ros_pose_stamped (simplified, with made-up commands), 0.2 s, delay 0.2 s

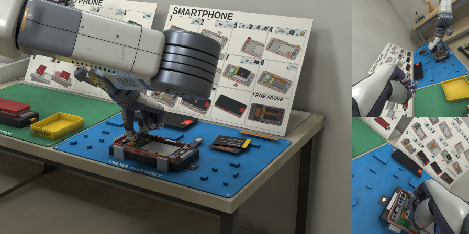R 491 -321 29, 0 0 -100, 97 -26 1, 0, tips 17 39 107, 19 52 108, 6 43 74, -10 40 66, -22 39 60. L 664 -38 227, -5 -20 -98, -3 98 -20, 0, tips 14 -39 123, 21 -48 125, 4 -49 124, -12 -51 122, -28 -53 110. Base. Camera -652 -806 561, 88 31 -36, 32 -95 -1
right_pose: {position: {x: 0.4911, y: -0.3208, z: 0.0286}, orientation: {x: 0.793, y: 0.609, z: 0.001, w: 0.002}}
right_gripper: {position: 0.0000}
right_thumb: {thumb_x: 0.0175, thumb_y: 0.0393, thumb_z: 0.1067}
right_index: {index_x: 0.0192, index_y: 0.0516, index_z: 0.1080}
right_middle: {middle_x: 0.0060, middle_y: 0.0434, middle_z: 0.0742}
right_ring: {ring_x: -0.0101, ring_y: 0.0403, ring_z: 0.0659}
right_little: {little_x: -0.0217, little_y: 0.0390, little_z: 0.0595}
left_pose: {position: {x: 0.6642, y: -0.0378, z: 0.2274}, orientation: {x: 0.011, y: -0.995, z: 0.100, w: 0.026}}
left_gripper: {position: 0.0000}
left_thumb: {thumb_x: 0.0136, thumb_y: -0.0391, thumb_z: 0.1233}
left_index: {index_x: 0.0212, index_y: -0.0483, index_z: 0.1249}
left_middle: {middle_x: 0.0042, middle_y: -0.0490, middle_z: 0.1243}
left_ring: {ring_x: -0.0124, ring_y: -0.0509, ring_z: 0.1218}
left_little: {little_x: -0.0279, little_y: -0.0525, little_z: 0.1096}
base: {forward: 0.0000, left: 0.0000, turn_left: 0.000}

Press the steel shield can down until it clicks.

right_pose: {position: {x: 0.4911, y: -0.3210, z: 0.0175}, orientation: {x: 0.793, y: 0.609, z: 0.001, w: 0.002}}
right_thumb: {thumb_x: 0.0182, thumb_y: 0.0431, thumb_z: 0.1048}
right_index: {index_x: 0.0202, index_y: 0.0467, index_z: 0.1058}
right_middle: {middle_x: 0.0060, middle_y: 0.0434, middle_z: 0.0713}
right_ring: {ring_x: -0.0101, ring_y: 0.0403, ring_z: 0.0629}
right_little: {little_x: -0.0207, little_y: 0.0390, little_z: 0.0565}
left_pose: {position: {x: 0.6643, y: -0.0378, z: 0.2274}, orientation: {x: 0.011, y: -0.995, z: 0.100, w: 0.026}}
left_thumb: {thumb_x: 0.0141, thumb_y: -0.0424, thumb_z: 0.1223}
left_index: {index_x: 0.0221, index_y: -0.0502, index_z: 0.1248}
left_middle: {middle_x: 0.0042, middle_y: -0.0487, middle_z: 0.1242}
left_ring: {ring_x: -0.0124, ring_y: -0.0508, ring_z: 0.1218}
left_little: {little_x: -0.0278, little_y: -0.0525, little_z: 0.1096}
base: {forward: 0.0001, left: 0.0002, turn_left: 0.000}
